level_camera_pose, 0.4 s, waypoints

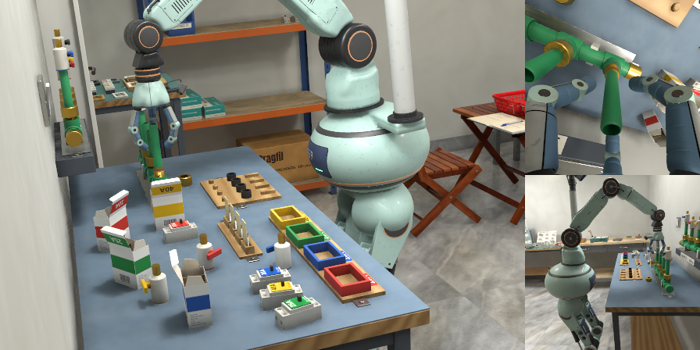R -289 414 1618, -1 100 -1, 17 -1 -99, 45, tips 0 -31 146, 27 16 146, -26 15 146. Base. Camera 574, -2 30 95, 100 8 0
R428604655499600499517499401045t500500500i500500500m500500500 B500500500

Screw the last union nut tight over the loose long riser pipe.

R428588656499600499520499402046t500499500i501500500
